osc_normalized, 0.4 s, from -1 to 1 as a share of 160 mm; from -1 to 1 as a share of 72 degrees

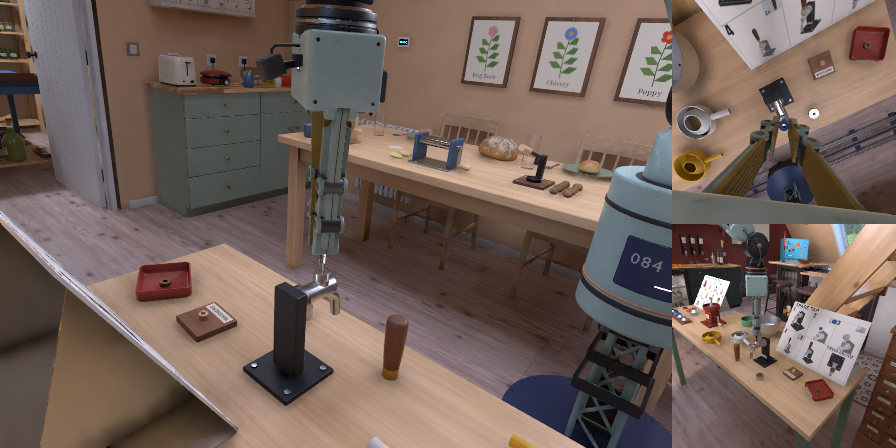R 830 -311 198, 0 0 -100, -55 -84 0, 19. Camera 1210 48 421, -69 -62 -37, -68 73 7

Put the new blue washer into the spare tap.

[0.000, -0.001, -0.091, 0.000, 0.000, 0.000, 0.87]
